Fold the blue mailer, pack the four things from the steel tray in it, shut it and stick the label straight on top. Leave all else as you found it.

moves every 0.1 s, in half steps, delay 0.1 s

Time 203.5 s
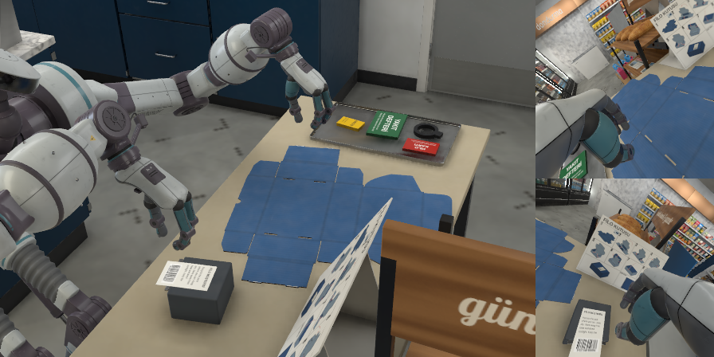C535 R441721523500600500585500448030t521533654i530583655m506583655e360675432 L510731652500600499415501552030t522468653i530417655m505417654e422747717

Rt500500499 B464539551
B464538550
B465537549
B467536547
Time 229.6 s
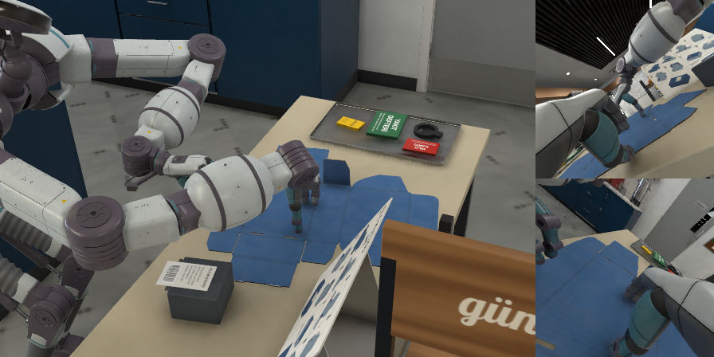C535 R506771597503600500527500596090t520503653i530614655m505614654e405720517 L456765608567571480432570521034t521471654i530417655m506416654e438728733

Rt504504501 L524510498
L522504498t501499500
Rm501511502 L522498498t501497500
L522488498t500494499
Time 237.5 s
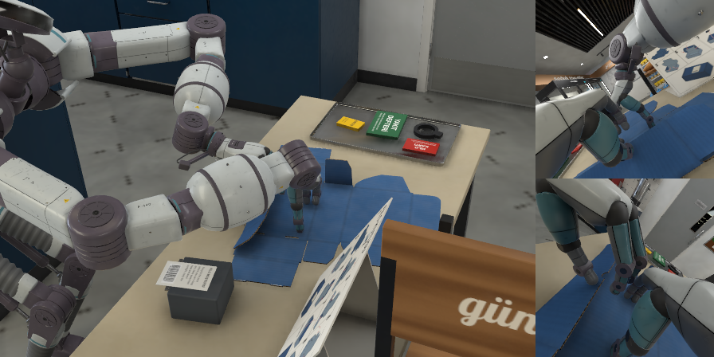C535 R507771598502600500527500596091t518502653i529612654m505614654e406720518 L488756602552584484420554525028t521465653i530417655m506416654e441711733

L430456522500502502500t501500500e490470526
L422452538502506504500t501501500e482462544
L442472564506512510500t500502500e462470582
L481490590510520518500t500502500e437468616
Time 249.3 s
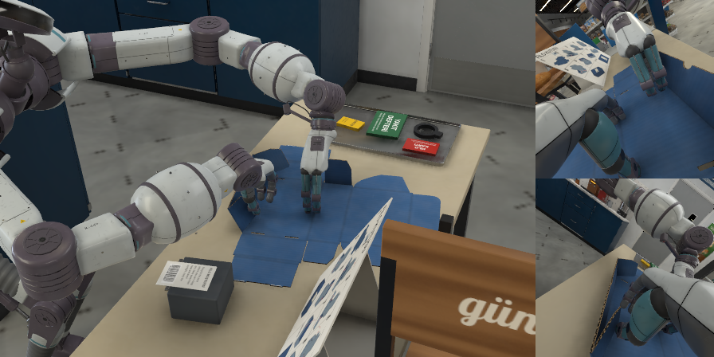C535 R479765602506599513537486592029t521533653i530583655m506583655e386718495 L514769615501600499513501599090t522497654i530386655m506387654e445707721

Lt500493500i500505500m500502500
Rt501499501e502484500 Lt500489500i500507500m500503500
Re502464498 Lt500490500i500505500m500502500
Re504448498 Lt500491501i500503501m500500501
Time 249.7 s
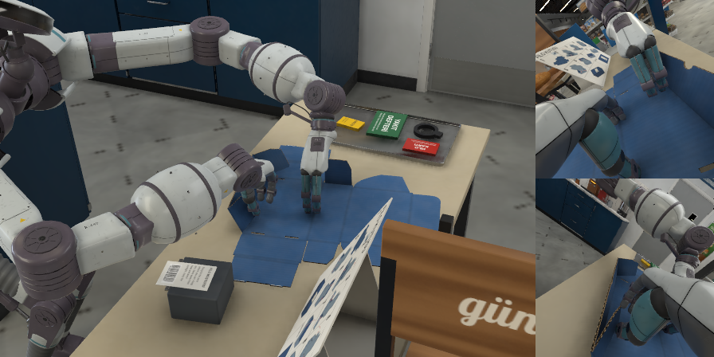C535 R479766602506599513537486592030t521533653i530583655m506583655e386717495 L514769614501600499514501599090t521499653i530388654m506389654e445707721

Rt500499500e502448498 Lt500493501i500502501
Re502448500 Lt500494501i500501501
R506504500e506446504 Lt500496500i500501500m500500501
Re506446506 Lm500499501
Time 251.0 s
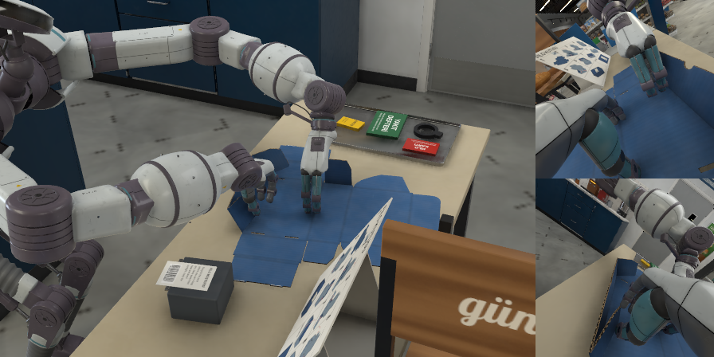C535 R479766602506599513537486592030t521533653i530583655m506583655e387696496 L514769614501600499514501599090t521499653i530388655m506389654e445707721

R542446462
R544418446e490476494
R526412442502498500500t500500501e480472486 Lt500498500
R510428424512496498500e460502466
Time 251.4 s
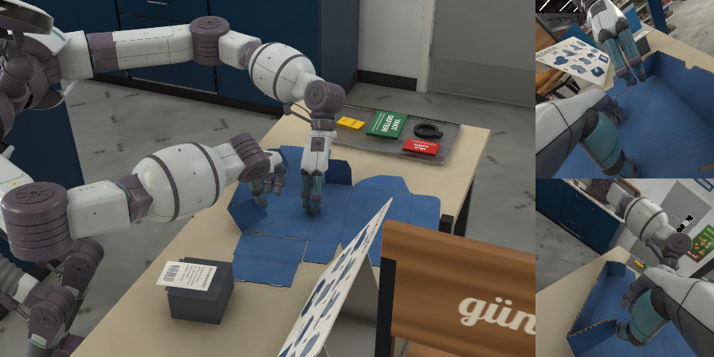C535 R485753595506599513537486592030t522533653i530583655m506583655e387694496 L514769614501600499514501599090t521499653i530388654m506389654e445707721

R501456400522494494500e442536450
R495486380530490492500e432566444
R495498376534488490500e432576450
R493510376536488490500e440578460
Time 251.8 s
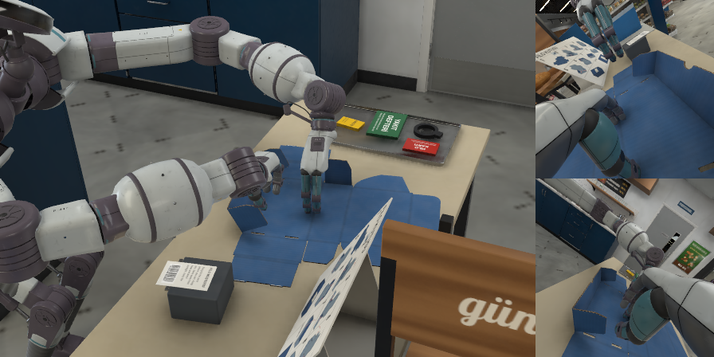C535 R484743575510595529531470590030t522533654i530583655m506583655e376698487 L514769614501600499514501599090t521499653i530388654m505388654e445707721

R495512376536488490500e452572472
R493534386530490494500e464580484
R493560400522492496500e470592494
R494590418e478598502
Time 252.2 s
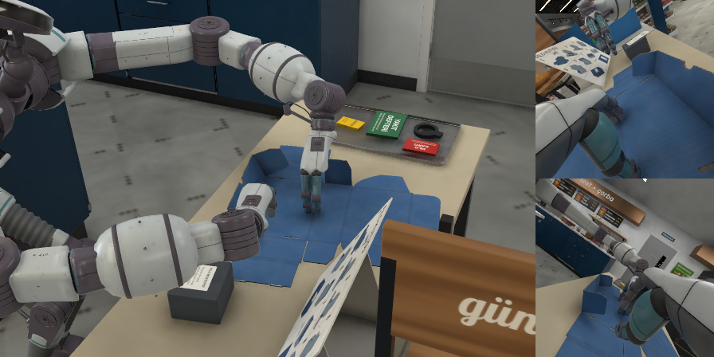C535 R482745553514586550521448583030t522533654i530583655m506583655e366713481 L514769614501600499514501599090t521499653i530388654m505388654e445707721

R494602434e480578504
R498580460500500502500
R502540482
hold
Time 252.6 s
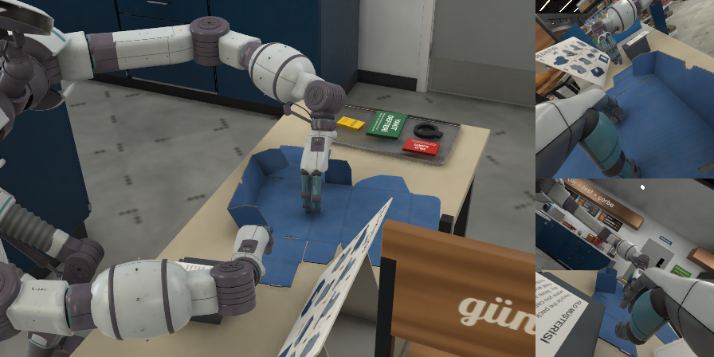C535 R480760541514584553520445581030t522533654i530583655m506583655e362728481 L514769614501600499514501599090t521499653i530388654m506389654e445707721

hold
hold
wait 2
R506506502
hold
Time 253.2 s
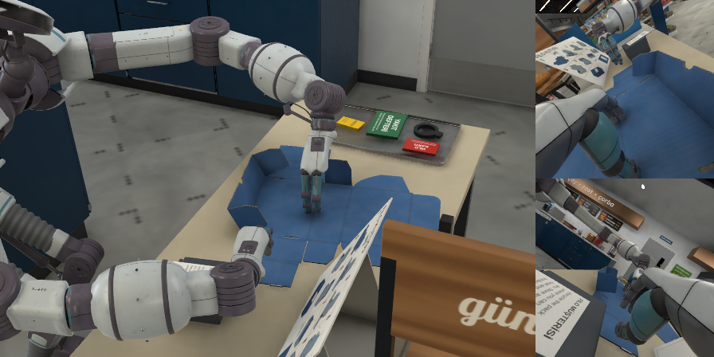C535 R480761542514584552520446582030t522533654i530583655m506583655e362729481 L514769614501600499514501599090t521499653i530388654m505389654e445707721

hold
hold
R502526490516500498500e494544508
R500544482530500494500e488584518
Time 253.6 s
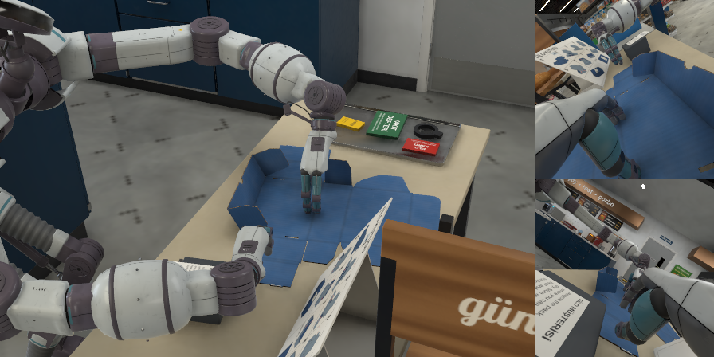C535 R480761542514584553520445581030t522533654i530583655m506583655e362729481 L514769614501600499514501599090t521499653i530388654m505389654e445707721

R500560482532500494500e490596524
R504548490524500494500e494574524
R504532498514500498500e500542516
Re500518508
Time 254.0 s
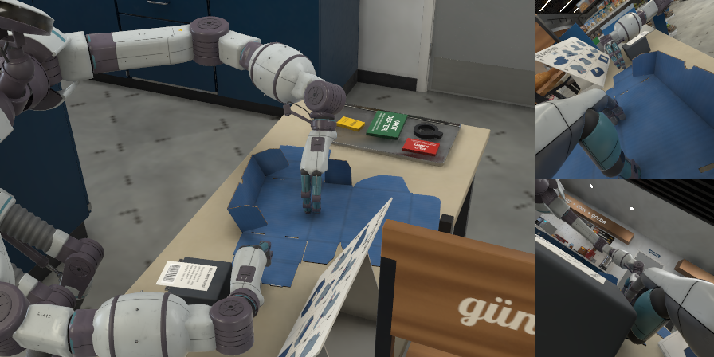C535 R479768540518571568517430569026t522537653i530583655m506583655e360744485 L514769614501600499514501599090t521499653i530388654m505389654e445708721

Rt500494501
Rt500493501
Rt500492501
R506512504t499491501
R508512508t499491501
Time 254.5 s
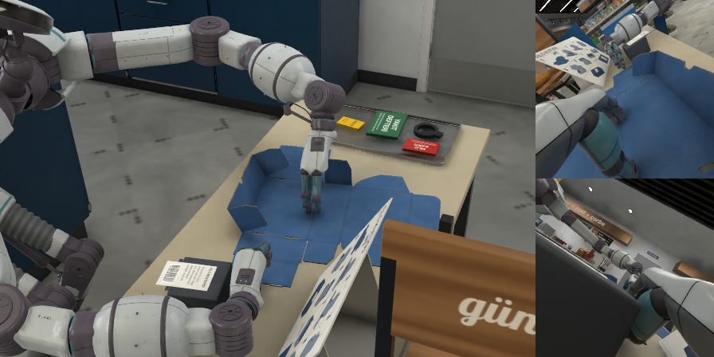C535 R479768540518570569517429568026t522537652i530583655m506583655e360746486 L514769614501600499514501599090t521499653i529388654m505388654e445707721

R508512516t499490501e504516508
R510512524e504524512
R510510522t500491502e504524512
R510508516e504518510
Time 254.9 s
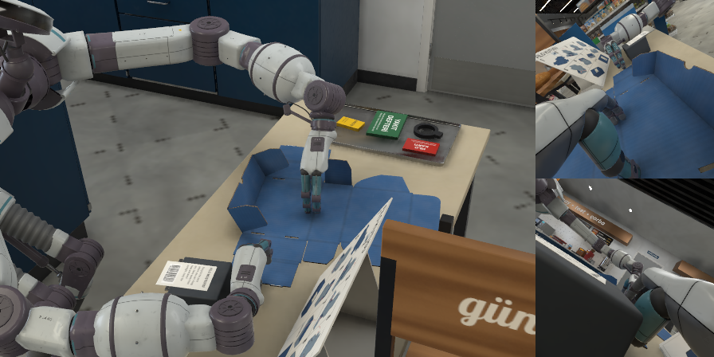C535 R480767542518571568518430569031t521531652i530583655m506583655e360748487 L514769614501600499514501599090t521499653i529388654m505389654e445708721

R508506512e504518510
R508504510e502518510
R506500510t500500501e504514508
R508492510t500502500
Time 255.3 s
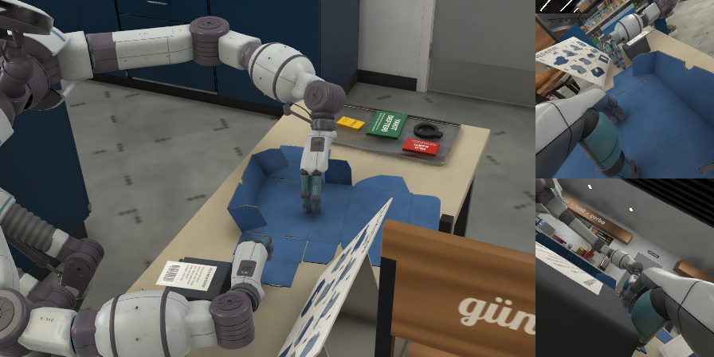C535 R480766543518571568518430569037t521525654i530583655m506583655e360750488 L514769614501600499514501599090t521499653i529388654m505389654e445708721

R508482512t501506500
R508472514t501509499
R510464522t501512498
R512460534t501515498
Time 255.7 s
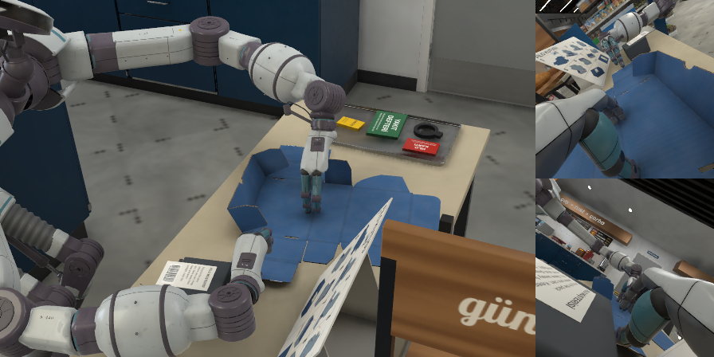C535 R480761544518571568518430569042t521521655i530583655m506583655e361750488 L514769614501600499514501599090t521499653i530388654m505389654e445707721

R516462546t501517497e514490502
R518470556t501519497e516492506
R520480566t501520496
R520490566t501513497
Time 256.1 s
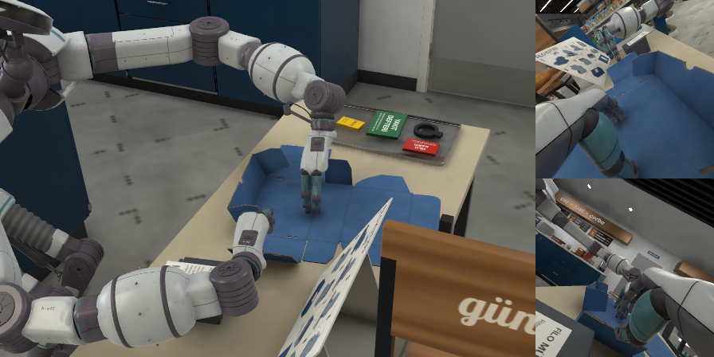C535 R482751551517572567518430570027t522535652i530583655m506583655e363746488 L514769614501600498514501599090t521500653i529389654m505390654e445708721

R518502558
R516514550t501501500
R514526544494500502500t500497501e514500508
R512530536478500506500t500495502
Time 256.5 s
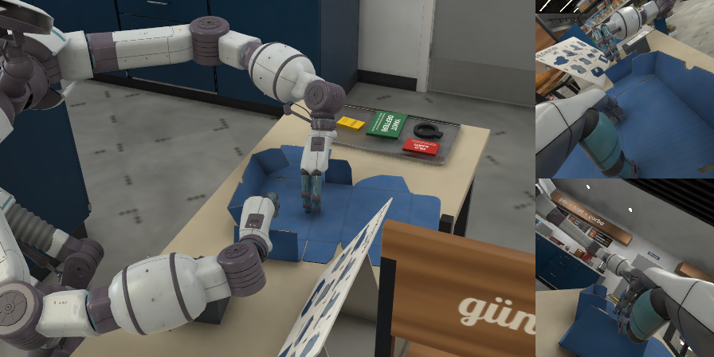C535 R484751563517571568517430569020t522543650i530583655m506583655e367748491 L514769614501600499514501599090t521499653i530388654m505389654e445707721

R512524526466500508500t500493502
R510518520462500510500t500493502
R510516514462500510500t500494502
R508514512462500510500t500495501e526446498
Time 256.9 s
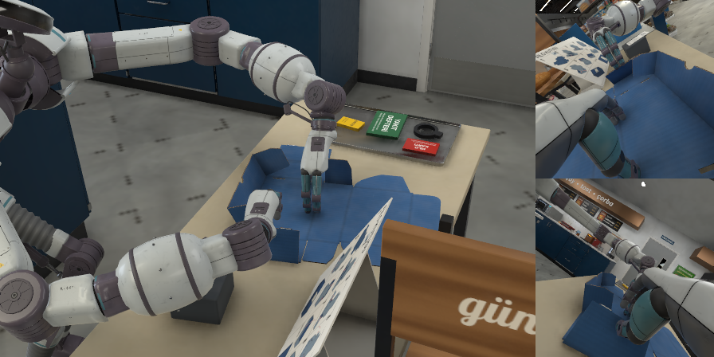C535 R485756567512586550521448583027t522536653i530583655m506583655e371742491 L514769614500600499514501599090t521499653i530388654m505389654e445707721

R508514510462500510500t500496501e528444500
R508514508462500510500
R506512504468500508500t500498500
hold
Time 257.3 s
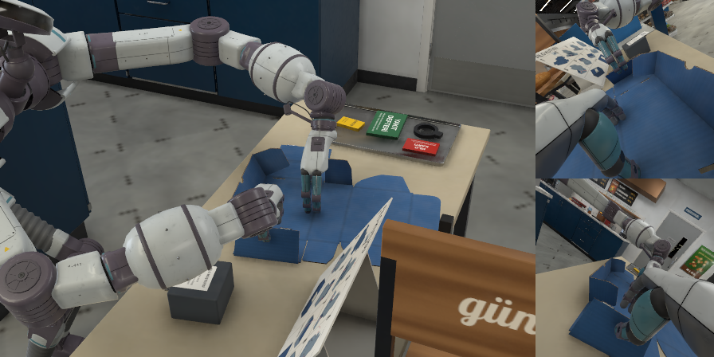C535 R486758568506596526523473593031t522532654i530583655m506583655e376731491 L514769614500600499514501599090t521499653i530388654m505389654e445708721

hold
Rt500501500
R506506500
R506508500498500502500i500498500m500498500
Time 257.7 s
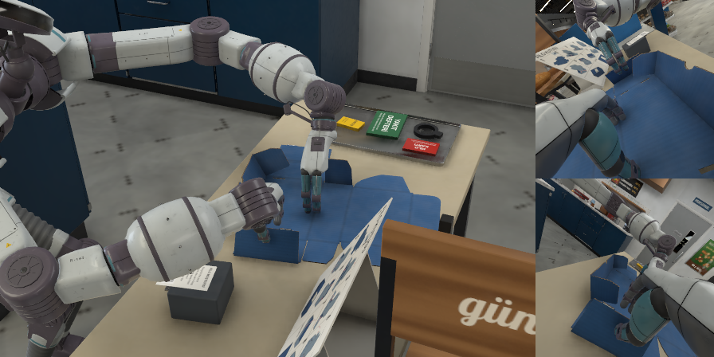C535 R485758568506597522523478595033t521530654i530583655m506583655e378729491 L514769614500600499514501599090t521500653i530389654m505389654e445708721

R504512496490500504500t500502500i500495500m500494500
R502516490480500506500
R500516488476500506500i500495500m500494500
R500514486476500506500i500495500m500494500
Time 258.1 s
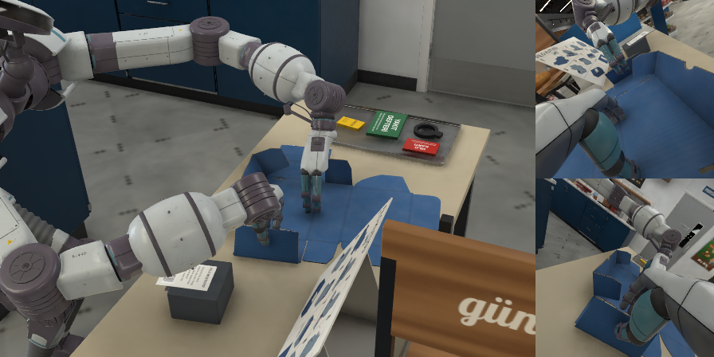C535 R485759566503599513524487596026t521531654i530579655m506577655e379727492 L514769614500600499514501599090t521500653i530389654m505389654e445708721

R500512484484500504500i500495500m500494500
R502504482i500495500m500494500
R500502480i500495500m500494500
R500502480i500495500m500494500
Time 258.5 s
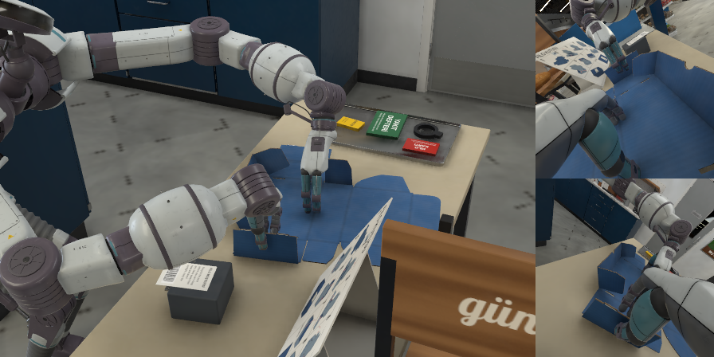C535 R484760563501600504524496597020t521531654i530573655m506570655e380724492 L514769614500600499514501599090t521500653i530389654m505389654e445708721

R502504482i500494500m500495500e492490492
R502504484i500494500e490492492
R502504482508500500500t501508499i500498499m500498499
R502506480516500498500t502520495i500492496m500495497
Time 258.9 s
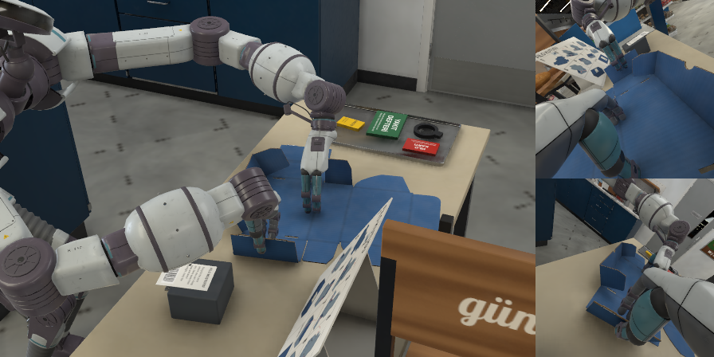C535 R483760560501600504524496597013t521532654i530566655m506565655e378723490 L514769614500600499514501599090t521499653i530389654m505389654e445708721

R504508484514502498500t503532490i499485492m501491495
Rt504536485i499480490m501489494
R506504500502500500500t503530487m501489494
Rt504531486i500481490m501486493
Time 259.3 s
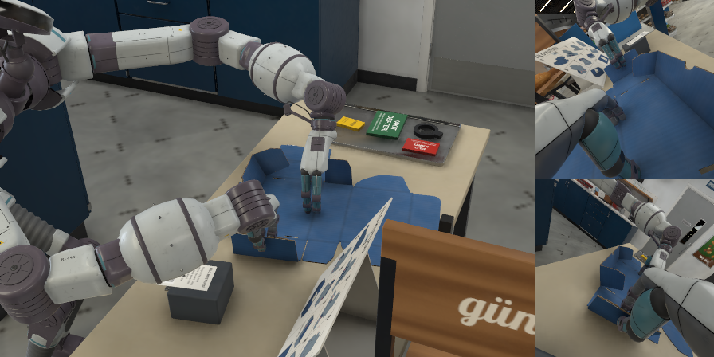C535 R483760558503599512525488596000t522544651i529561652m506563654e375725489 L514769614501600499514501599090t521500653i530389654m505389654e445708721

Ri499480491
hold
hold
R506490500
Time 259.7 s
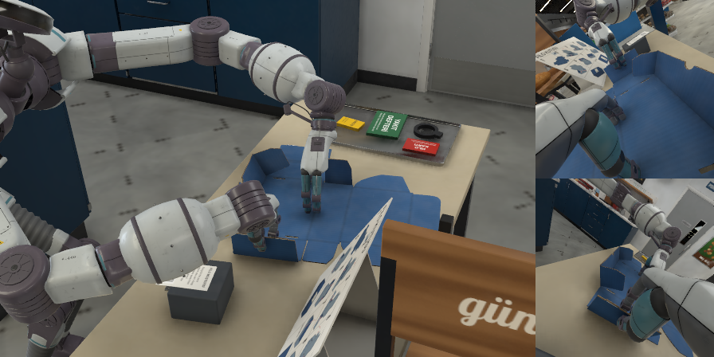C535 R483760558503599512524488596000t522544651i530561653m504562654e375725489 L514769614501600499514501599090t521499653i530388654m505389654e445708721

R506472504
R508454514496500500500
R510448526492500502500
R514442542488500504500e538454520
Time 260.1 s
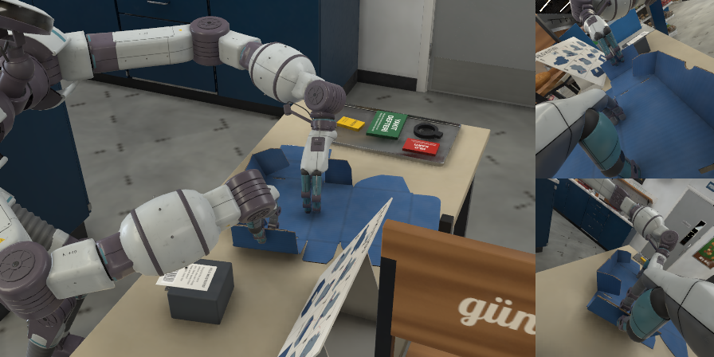C535 R483753560503599511524489596000t522544652i530561653m504562654e377724489 L514769614500600499514501599090t521500653i530389654m505389654e445707721

R518444554486500504500
R520450568
R520460576
R522476582e542482536
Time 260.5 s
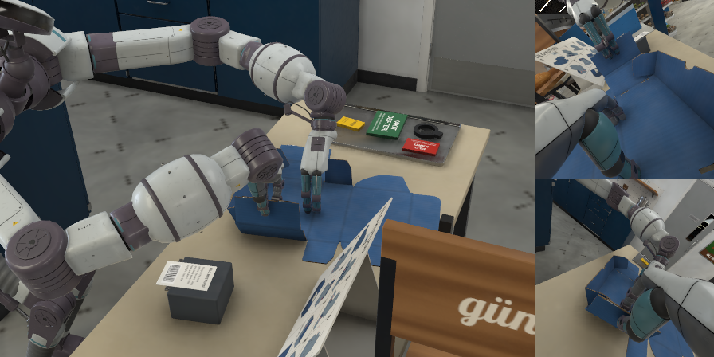C535 R486742571501600504524496597000t522544651i530561653m504561654e385716494 L514769614500600499514501599090t521500653i530388654m506389654e445708721

R522486580e540486536
R516494554e526492524
R508498522500502500500
hold
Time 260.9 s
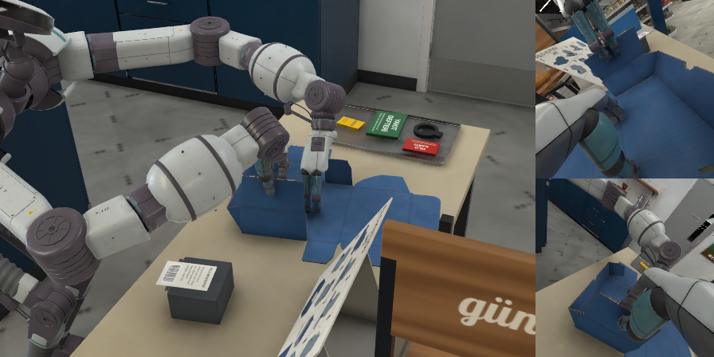C535 R488740584500600503524497597000t522544651i530561653m504562654e393714501 L514769614500600499514501599090t521500653i530389654m506389654e445707721

Rt503531487i498480489m503486492
hold
hold
R498502472t501516494i499490495m498492495
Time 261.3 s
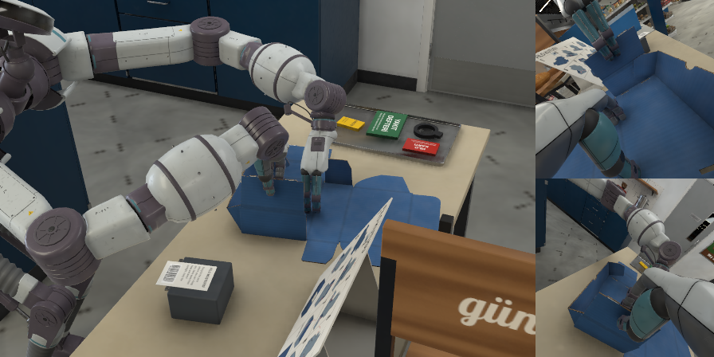C535 R488740584501600503525497597000t522544651i530561653m509562654e393713501 L514769614500600499514501599090t521500653i530389654m506389654e445708721

R492502444t499500500i501500500m497499499
R490508430i500501500m498501500
R492516436t500500499m499501500e470502472
R496522448t500500499i500501500
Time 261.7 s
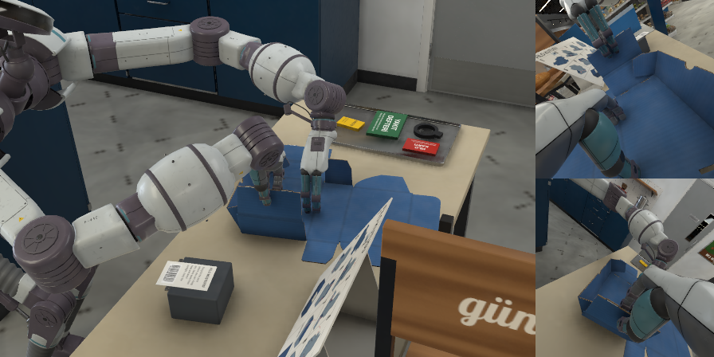C535 R486740574501600504525496597001t522542652i530563653m506563655e388715497 L514769614500600499514501599090t521500653i530389654m506389654e445708721

R498526456i500501500m500501500
R500524468502500500500t500496500i500505500m500505499
R500520474504500500500t500491501i500513500m500512498
R502508482t500488502i500516501m500516500
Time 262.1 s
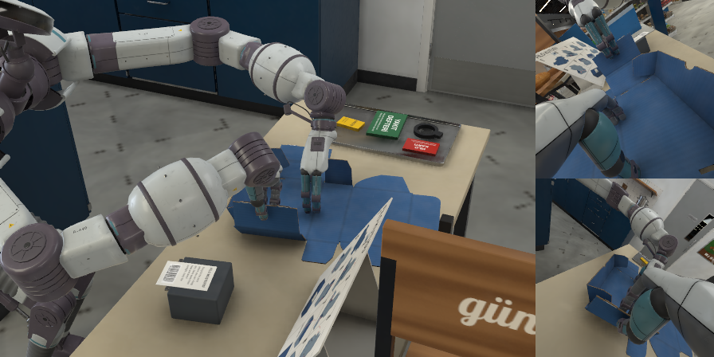C535 R484744566502600505525495597006t522540651i530566653m505567654e383716493 L514769614500600499514501599090t521500653i530389654m506389654e445708721

R504492486504500500500t500490501i500514501m500515500
R512458486508502498500t500495501m500509501
R524434482512508496500t500499500i500504500e498478496
R544444478518516494500t500502500e498486498
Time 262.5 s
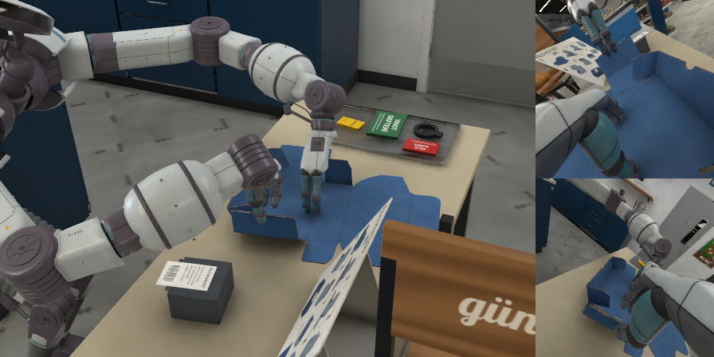C535 R485738563503600509525491596033t522529653i530582654m505583654e382717492 L514769614500600499514501599090t521500653i530389654m506389654e445708721

R562474478524522490500e500508500
R572500478526526490500t500503500e496526500
R574506480528526488500e498534502
R574504482528526486500e496532502
